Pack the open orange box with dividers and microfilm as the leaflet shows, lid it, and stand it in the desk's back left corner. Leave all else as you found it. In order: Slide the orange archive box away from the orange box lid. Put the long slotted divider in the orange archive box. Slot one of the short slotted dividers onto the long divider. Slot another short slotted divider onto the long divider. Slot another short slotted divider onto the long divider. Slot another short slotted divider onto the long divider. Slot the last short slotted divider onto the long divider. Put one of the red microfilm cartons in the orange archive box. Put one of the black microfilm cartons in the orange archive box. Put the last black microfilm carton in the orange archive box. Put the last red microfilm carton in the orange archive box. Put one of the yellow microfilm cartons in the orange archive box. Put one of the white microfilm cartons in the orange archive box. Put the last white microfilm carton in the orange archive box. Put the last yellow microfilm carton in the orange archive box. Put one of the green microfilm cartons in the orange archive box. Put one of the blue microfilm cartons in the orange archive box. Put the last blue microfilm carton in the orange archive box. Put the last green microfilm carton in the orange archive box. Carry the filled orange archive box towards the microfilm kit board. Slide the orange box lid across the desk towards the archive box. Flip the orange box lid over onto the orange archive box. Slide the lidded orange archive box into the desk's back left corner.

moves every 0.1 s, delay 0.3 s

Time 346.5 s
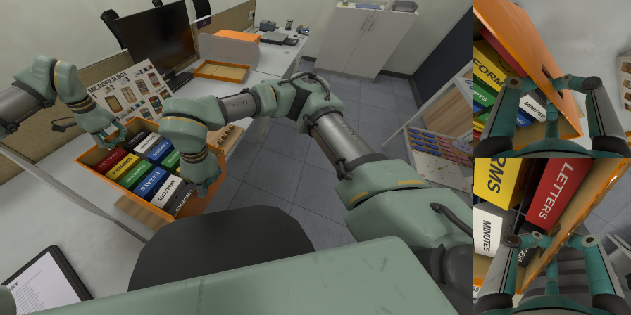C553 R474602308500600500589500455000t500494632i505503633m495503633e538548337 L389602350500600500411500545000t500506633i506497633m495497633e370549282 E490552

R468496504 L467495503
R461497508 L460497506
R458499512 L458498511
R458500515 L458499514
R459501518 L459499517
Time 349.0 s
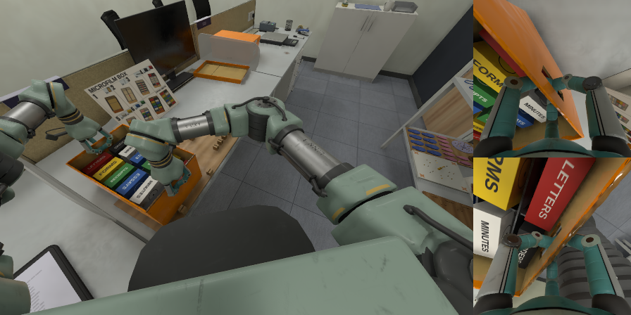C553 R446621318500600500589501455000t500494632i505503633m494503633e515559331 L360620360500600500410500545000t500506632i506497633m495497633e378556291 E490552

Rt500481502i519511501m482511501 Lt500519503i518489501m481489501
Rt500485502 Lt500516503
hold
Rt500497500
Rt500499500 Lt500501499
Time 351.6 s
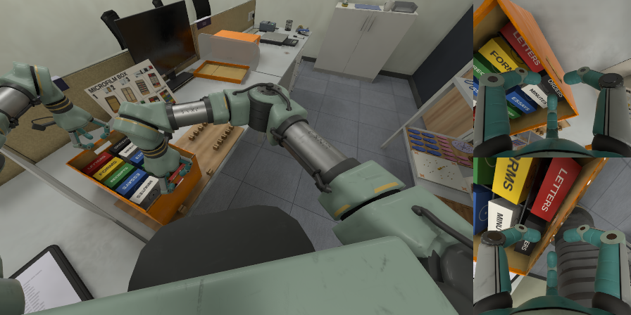C553 R446608318499600501589501455040t500472633i524514633m476514632e516552332 L361607360500600501411500545040t500528633i524486632m476486633e376550290 E490552

R522471539 L550464474
R520476535 L544470477
R516482528 L535476481
R511488518 L523484488
hold
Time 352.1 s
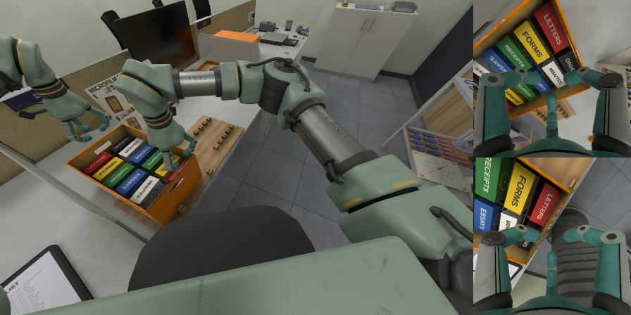C553 R452595330499600500589501455040t500472633i524514633m476514632e522540334 L376591352500600501411499545040t500528633i524486632m476486633e370542283 E490552

hold
hold
hold
hold
hold
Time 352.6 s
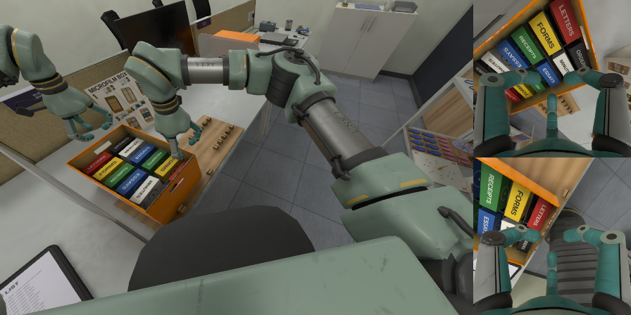C553 R455591336500600500589500455040t500472633i524514633m476514632e526536334 L383586349500600500410500545040t500528633i524486632m476486633e369539280 E490552

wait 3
L501499499
hold
hold
B500499501
B501496503
B502491506
B503486509
B504481513
B506476516
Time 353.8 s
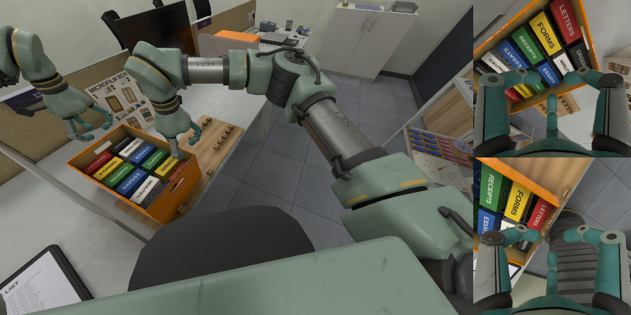C552 R455591336500600501589500455040t500472633i524514633m476514632e526536335 L383587349500600500411500545040t500528633i524486632m476486633e369539281 E490552

B507471519
B508466522
B509462526
B510458529
B511454531
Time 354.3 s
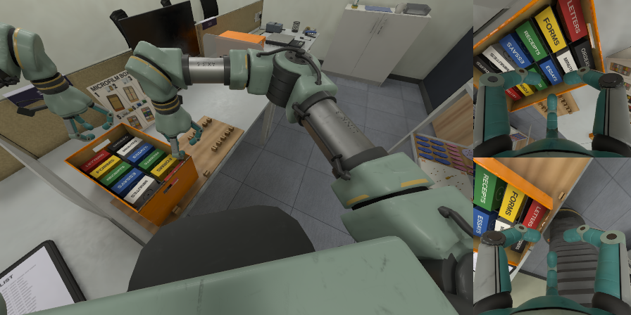C552 R455591336500600501589501455040t500472633i524514633m476514632e527536335 L383586349500600500411500545040t500528633i524486632m476486633e369539281 E490552

B512449533
B513446536
L502498500 B514442539
B515439541
B516436543
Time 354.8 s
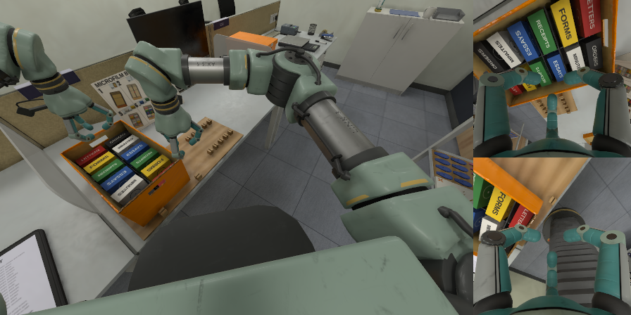C552 R455591336500600501589500455040t500472633i524514633m476514632e527536335 L383586349500600500411500545040t500528633i524486632m476486633e369539281 E490552

B517434545
B518431547
B519428548
B519426549
B519425550
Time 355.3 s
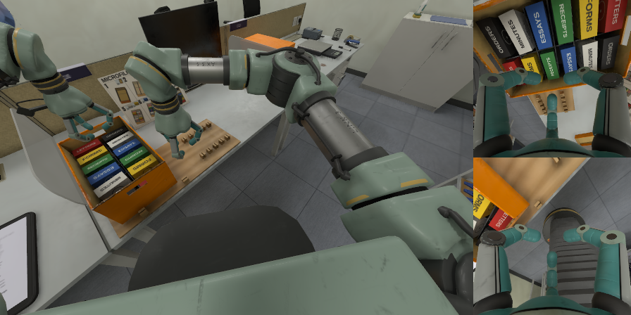C552 R455591336500600501589501455040t500472633i524514633m476514632e526536335 L383586349500600500411500545040t500528633i524486632m476486633e369539281 E490552

B520424551
B521423552
B521423553
B520423553
B520422552
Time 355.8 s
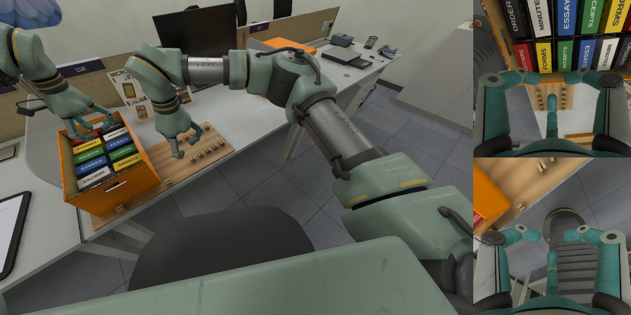C552 R455591336500600501589501455040t500472633i524514633m476514632e526536335 L383586349500600500411500545040t500528633i524486632m476486633e369539281 E490552

B520422552
B520423552
B520424551
B520425550
B519427549
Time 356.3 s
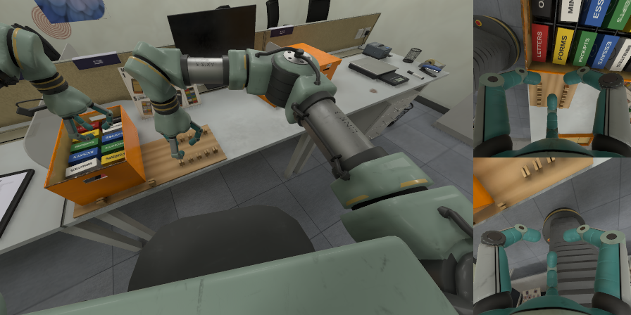C552 R455591336500600501589501455040t500472633i524514633m476514632e526536335 L383586349500600500411500545040t500528633i524486632m476486633e369539281 E490552

B518429548
B518431547
B517434545
B516436543
B515439541
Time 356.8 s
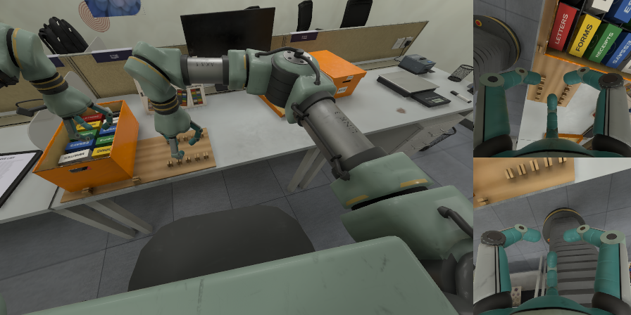C553 R455591336500600500589501455040t500472633i524514633m476514632e525536334 L382586349500600500411500545040t500528633i524486632m476486633e368539280 E490552

B515442539
B514446536
B512450534
B511454531
B510458528
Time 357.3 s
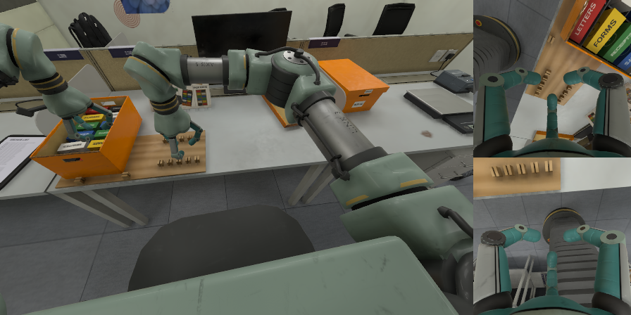C552 R454591336500600501589501455040t500472633i524514633m476514632e525536335 L382586349500600500411500545040t500528633i524486632m476486633e368539280 E490552

B509462525
B508467523
B507472519
B506476516
B504481513
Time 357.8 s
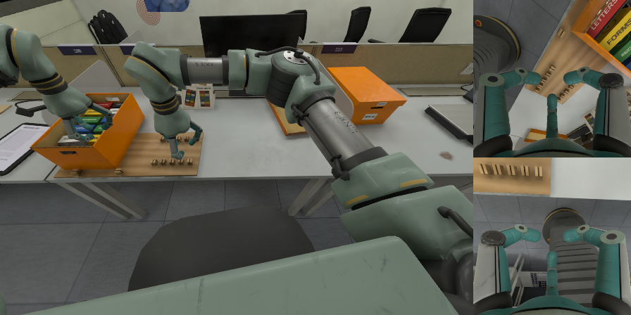C553 R454591336500600500589501455040t500472633i524514633m476514632e525536334 L382586349500600500411500545040t500528633i524486632m476486633e368539280 E490552

B503486510
B502491506
hold
hold
hold
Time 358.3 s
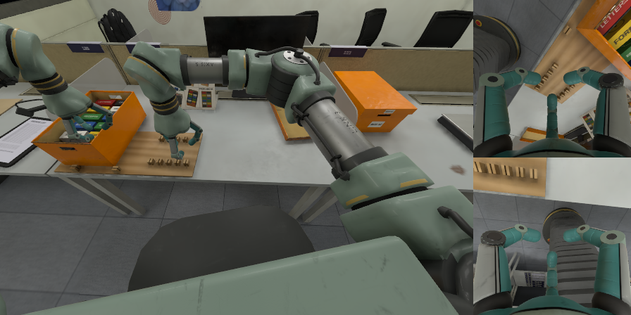C553 R454591336500600500589501455040t500472633i524514633m476514632e525536334 L382586349500600500411500545040t500528633i524486632m476486633e368539280 E490552

hold
hold
hold
R511500504500502500500t500501500i499500500 L502498499t500505502i506496504m494496504
R521502509500505500500t500506498i493496497m507496497 Lt500509508i514492513m487492513
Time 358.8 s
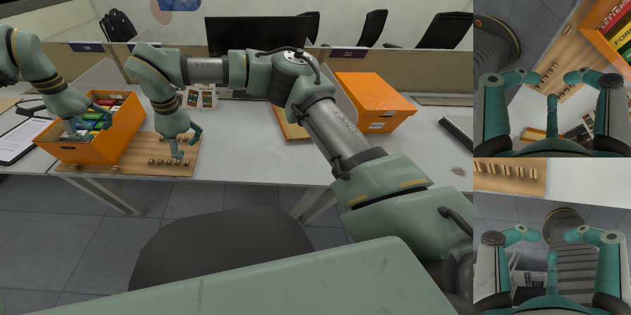C553 R455591336500600501589500455040t500472633i524514633m476514632e526536335 L383587349500600500410500545040t500528633i524486632m476486633e369539280 E490552

R535504516500508500500t500504500i497498500m503499500 Lt500523514i516491512m484491512
R547506522500511500500t500505498i494496497m506497497 Lt500524511i519489509m480489509
R557507527500513500500t500510495i487492492m513493492 Li514492503m485492503
R563508530500515500500t500500499i498499500m502499500
R566508532500515500500t500504499i493496498m507496498
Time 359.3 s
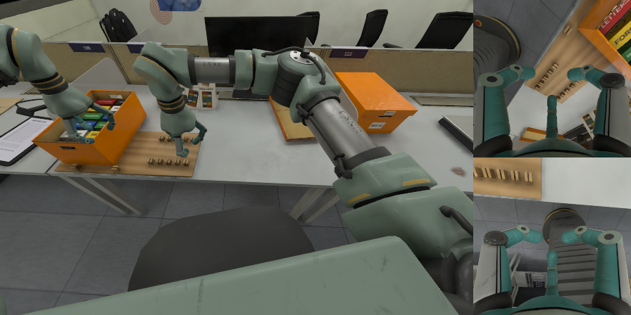C553 R459592338500600501587501452031t500476632i520512631m480512631e530537336 L383586349500600500411500545065t500539641i536479643m464479643e369539280 E490552

R567509532500516500500t500495504i507505506m493504506 Lt500502499i502499500
R568509532500515500500e558510498 Lt500502500
R568509532500516500500e554510496
R568509532500516500500i503502501e551510494
R568508533500516500500e548508492
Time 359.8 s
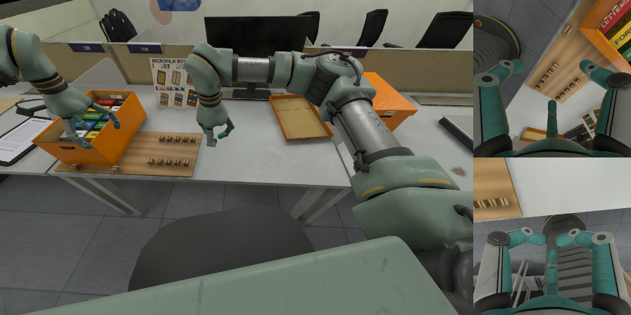C553 R481595350499600501577501436017t500481630i513507629m487508629e552539338 L383586349500600500411500545098t500556646i549472646m450471646e368539280 E490552

R568508533500516500500e546508490
R568509532500515499500
R567509532500515499500
R567509532500516499500
R567509532500516500500
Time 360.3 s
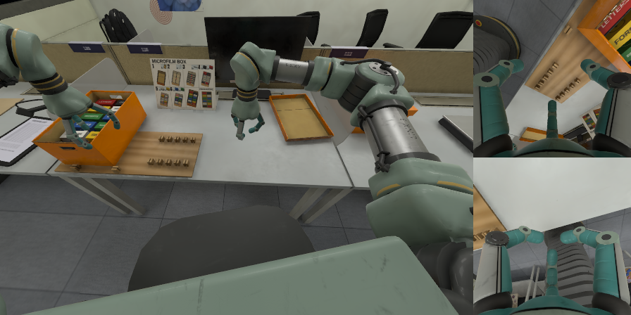C553 R507599363499600500562501421030t500477633i520512633m481511633e573543335 L382587349500600500411500545100t500558647i550471646m450471646e368540280 E490552

R568508532500516500500
R568508532500516500500
R567508532500516500500
R567509532500516500500
R567509532500515500500
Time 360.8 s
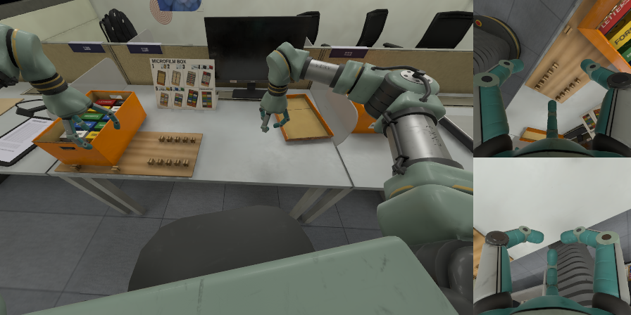C553 R532603375500600500544500410030t500477633i520512633m481511633e587545330 L382587349500600500411500545100t500558647i550471646m450471646e368540280 E490552

R567511532501516499500
R565514532501516499500
R557527527501514499500
R546540522500511500500
R530552513
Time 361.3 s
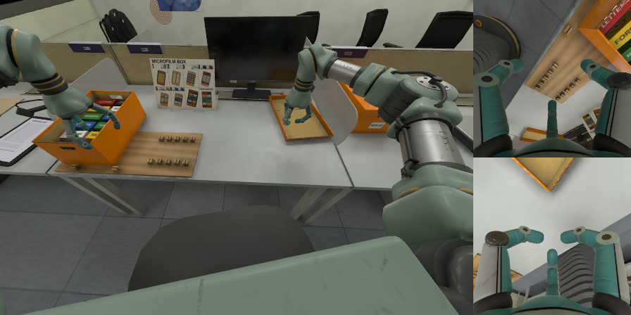C553 R557607388499600499525499403030t500477633i520512633m481511633e594546327 L382587349500600500411500545100t500558647i550471646m450471646e368540280 E490552

R516556507
R507551502501501499500
R502541499
R501526498
hold
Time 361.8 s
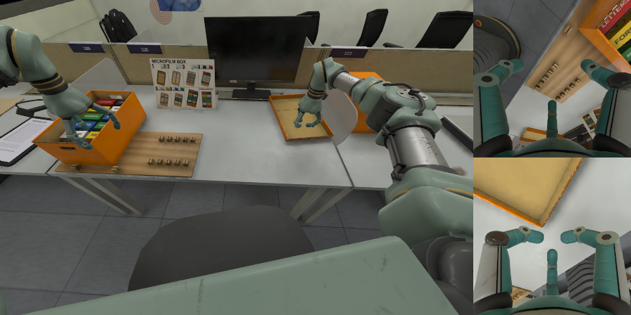C553 R574622397499600499511499401030t500477633i520512633m481511633e591554328 L382586349500600500411500545100t500558647i550471646m450471646e368540280 E490552

hold
hold
hold
hold
hold
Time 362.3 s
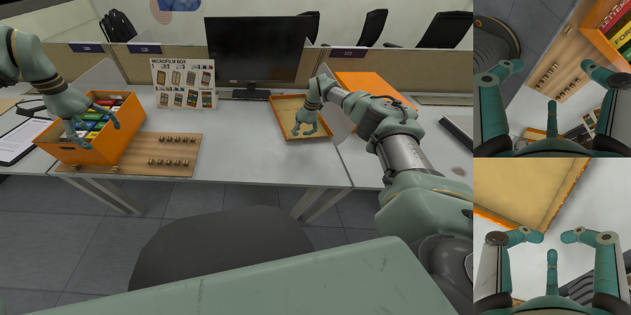C553 R575633397500600500511500401030t500477633i520512633m481511633e589561328 L382586349500600500411500545100t500558647i550471646m450471646e368540280 E490552

hold
hold
R499498498 L500499498
hold
L499499498
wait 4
R499509499
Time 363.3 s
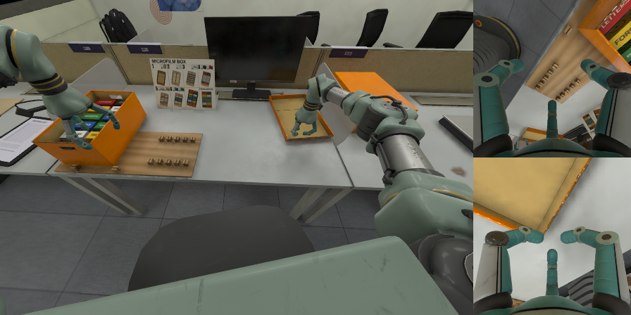C553 R575633397500600500511500401030t500477633i520512633m481511633e589561328 L382587349500600500411500545100t500558647i550471646m450471646e368540280 E490552

R499519501
R498530501
R499534501
R499533500
R500530499
R500521498
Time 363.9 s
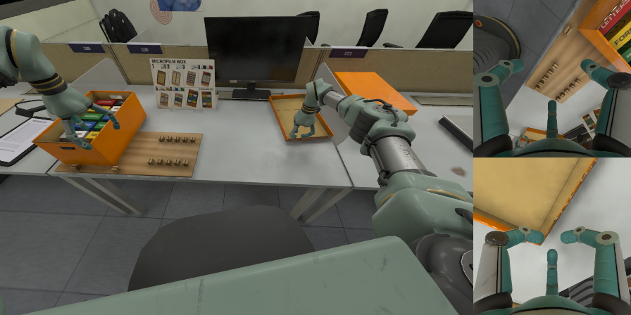C553 R574639398500600500511500401030t500477633i520512633m481511633e586563329 L382587349500600500411500545100t500558647i550471646m450471646e368540280 E490552

hold
hold
hold
hold
Rt500505500i496498500m504498500
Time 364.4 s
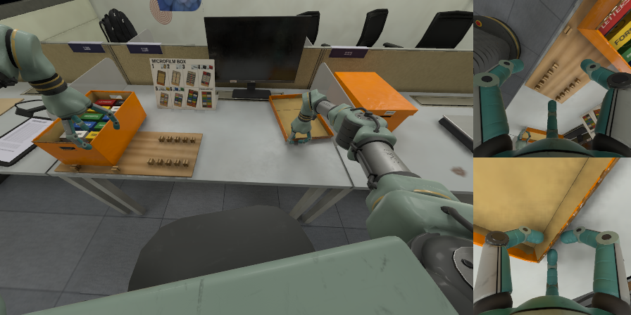C553 R574649398500600500511500401030t500477633i520512633m481511633e580570330 L382587349500600500411500545100t500558647i550471646m450471646e368540280 E490552

Rt500506500i496497500m504497500
Rt500506500i496497500m504497500
Rt500504500i496497500m505497500
Rt500499500i495497500m505497500
Rm505497500
Ri495497500m505497500
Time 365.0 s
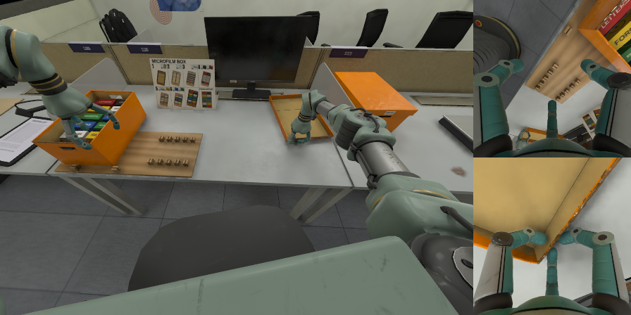C553 R574649398500600500511500401020t500483633i516509633m484509633e580570330 L382587349500600500411500545100t500558647i550471646m450471646e368540280 E490552

Ri495497500m505497500
Ri495497500m505497500
Ri495497500m505497500
Ri495497500m504498500
Rt500506498i494497495m507496495
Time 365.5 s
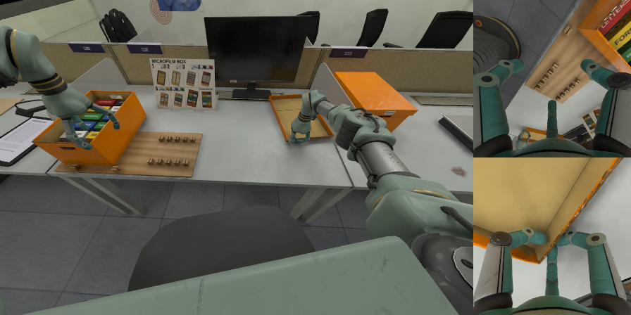C553 R574649398500600500511500401010t500482633i509505633m491505633e580570330 L382587349500600500411500545100t500558647i550471646m450471646e368540280 E490552

Rt500513493i485492486m515492486
Rt500503500i497499498m503500498
Rt500506496i489494492m511494491
Rt500513491i481489483m519489482
Rt500518486i476486474m524486473
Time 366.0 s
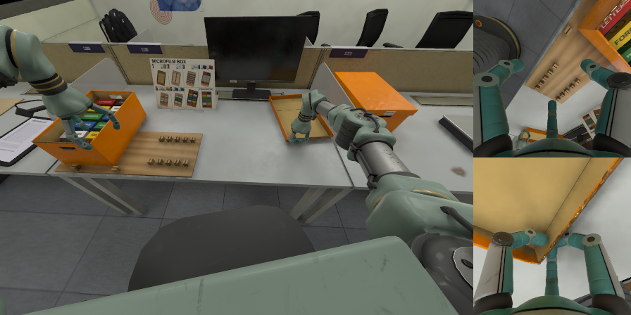C553 R574649398500600500511500401003t500485632i506503632m495503633e580570330 L382587349500600500411500545100t500558647i550471646m450471646e368540280 E490552

Rt500517487m524487474
Rt500518487m524487474
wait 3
R498498496
R491498491
R481498485
R468498476499501500500
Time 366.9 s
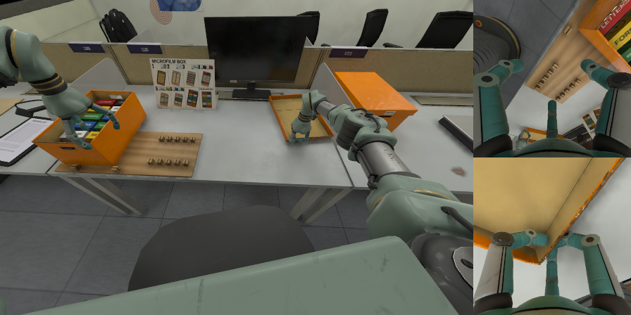C553 R574649399500600501511501401001t500485631i505503632m495502633e581570330 L382587349500600500411500545100t500558647i550471646m450471646e368540280 E490552

R459498470499502500500
R452498465499502500500e513505493
R449499463499502500500
R448499463499502500500
R447499463499502500500
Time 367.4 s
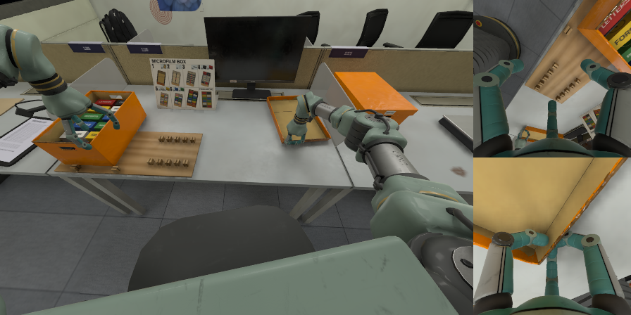C553 R566649394500600501510501400001t500485631i505503632m495502633e587570328 L382587349500600500411500545100t500558647i550471646m450471646e368540280 E490552

R447498464499503500500
R447498463
R447499463499503501500
R448499463
R448499464499503501500
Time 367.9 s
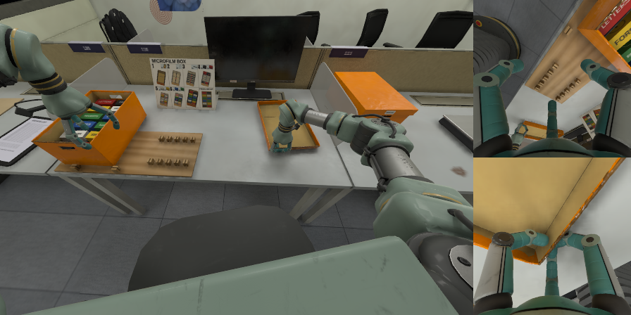C553 R547649380500600501507501400001t500486631i505503632m495502633e590571326 L382586349500600500411500545100t500558647i550471646m450471646e368539280 E490552

R448499464
R448499464499502500500
R448499463499502500500
R448499463499502500500
R448499462499502500500
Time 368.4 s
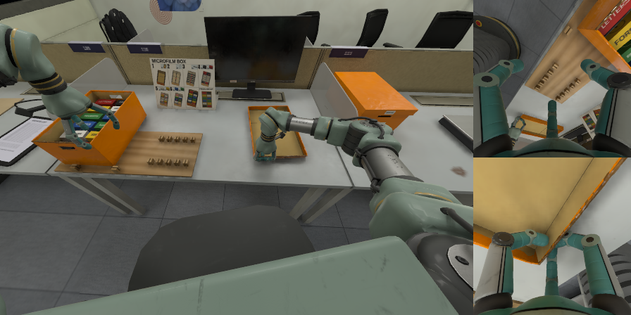C553 R527648367500600501503501400001t500486631i505503632m495502633e584574328 L382586349500600500411500545100t500558647i550471646m450471646e368539280 E490552

R449499461499502500500
R450498461499502500500
R451498460499503500500
R451499460
R452499459499502500500
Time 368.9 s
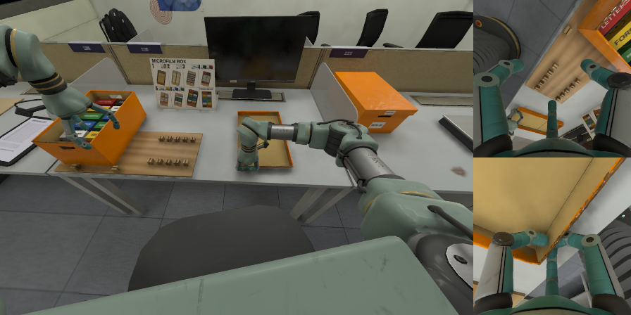C553 R507649353500600501500501400001t500486631i505503632m495502633e573577330 L382586349500600500411500545100t500558647i550471646m450471646e368539280 E490552

R452499458499502500500
R453499458499502500500
R453499457499503501500e453504499
R454499457
R455498456499502501500
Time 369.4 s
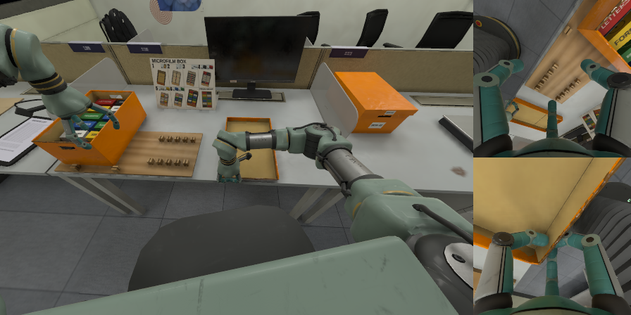C553 R488649338500600501497501400001t500486631i505503632m495502633e557581332 L382586349500600500411500545100t500558647i550471646m450471646e368539280 E490552

R455498456499502500500e449500494
R457498458499502500500e451498493
R463499463499502500500
R470499470
R481499480
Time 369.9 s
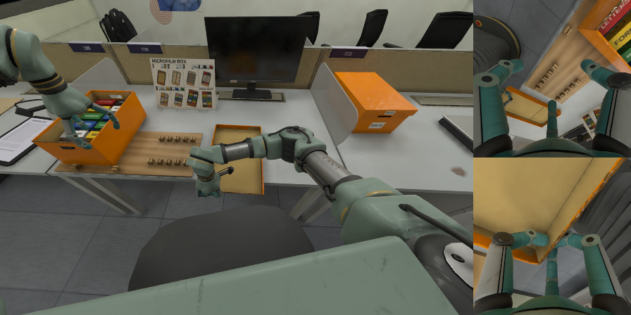C553 R470649322500600501494501400001t500486631i505503632m495502633e539583331 L382586349500600500411500545100t500558647i550471646m450471646e368539280 E490552

hold
hold
hold
hold
hold
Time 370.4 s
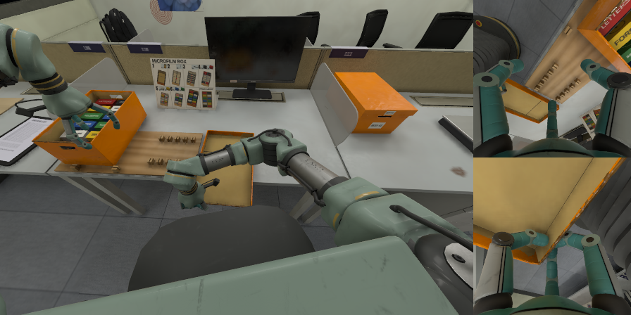C552 R459649311500600501492501400001t500486631i505503632m495502633e527582328 L382586349500600500411500545100t500558647i550471646m450471646e369539280 E490552

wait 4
Rt500514492i480489481m520489481
Rt500495507i501501503m499501503
Rt500470515i530518513m469518513
R502499500t500462514i541524513m459524513
Rt500463508i541524510m459524509
Rt500476500i525514502
Rt500486498
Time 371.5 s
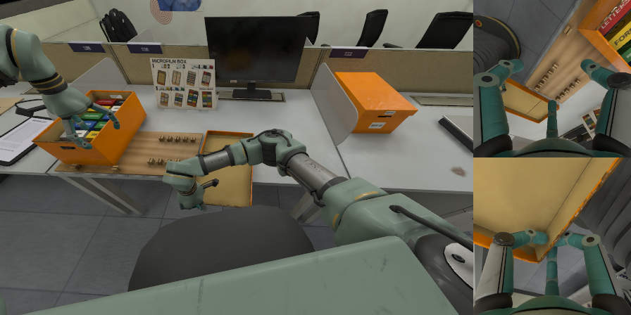C552 R458649311500600500492500400013t500479639i509505637m490505638e526583328 L382586349500600500411500545100t500558647i550471646m450471646e368539280 E490552

R501499499t500492497
hold
hold
R501494499t500501500
R501484499t500501501
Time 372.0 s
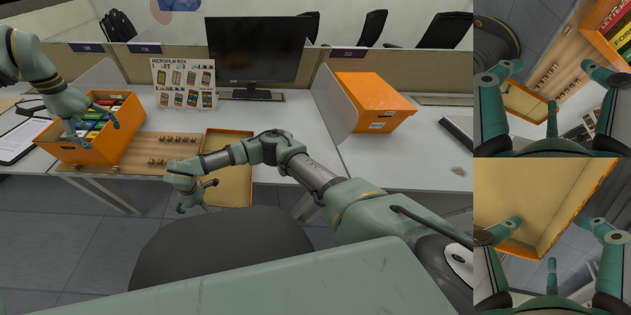C552 R458649311500600500492500400102t500438645i550529647m450529647e527583328 L382586349500600500411500545100t500558647i550471646m450471646e368539280 E490552

R504474501t500502501
R511467503t500503502
R523465507t500504502
R538464512
R550464516
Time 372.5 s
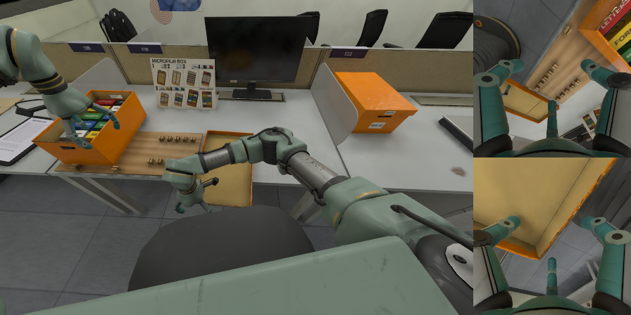C553 R459645311500600500492500400103t500438645i550529646m450529647e527581329 L382586349500600500411500545100t500558647i550471646m450471646e369539280 E490552

R559464518
R563463520
R565463520
R566463520
R566463520
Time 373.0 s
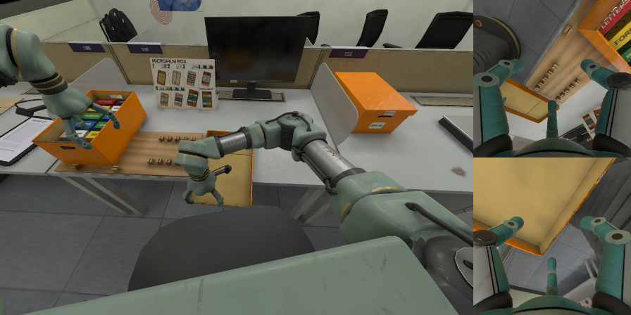C553 R472632316500600500492500400100t500442647i550529646m450529647e540571335 L382586349500600500411500545100t500558647i550471646m450471646e369539280 E490552

R564463520
R561465519
R554469517
R545474513
R532481509
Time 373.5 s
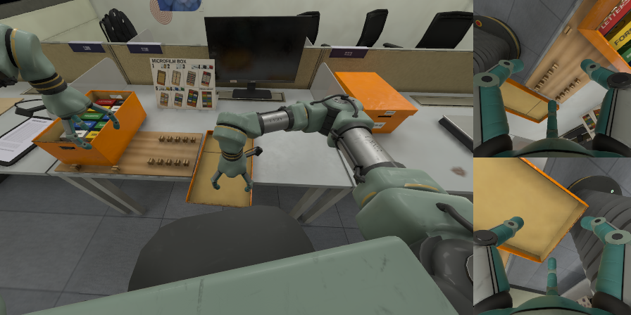C553 R496619324500600500492500400100t500442647i550529646m450529647e566560336 L382586349500600500411500545100t500558647i550471646m450471646e368539280 E490552

hold
L501499499
hold
hold
hold
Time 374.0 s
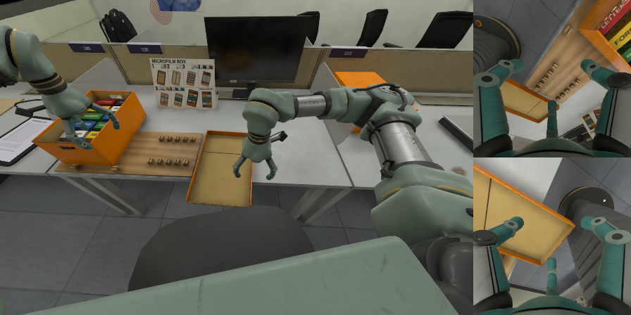C553 R512609329500600500492500400100t500442647i550529646m450529647e582552332 L382586349500600500411500545100t500558647i550471646m450471646e368539280 E490552

hold
R501499499
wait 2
R509497502502497502500 L512498498503505500500
R516495504504493504500 L523499498506510499500
R524493506507488507500 L536499497510516499500
R529493506508486508500 L545499497512519498500
R531492507508484509500 L549499497513521498500
